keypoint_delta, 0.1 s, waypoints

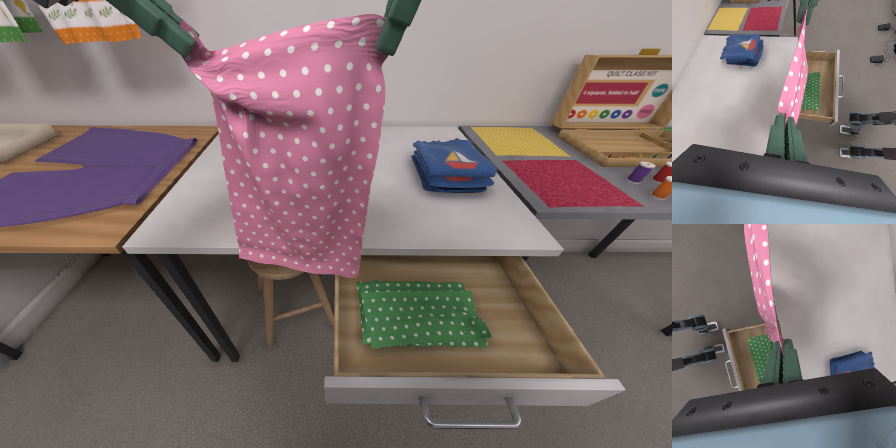R 53 32 318, -30 92 25, 0 -27 96, 2. L -157 33 321, 66 72 19, -1 26 -96, 2. Base. Head 0 42. Camera 1199, 0 67 74, 100 0 0

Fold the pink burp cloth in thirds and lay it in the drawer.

R500500499500499506499501497 L500500500499500505499502496 B500484500
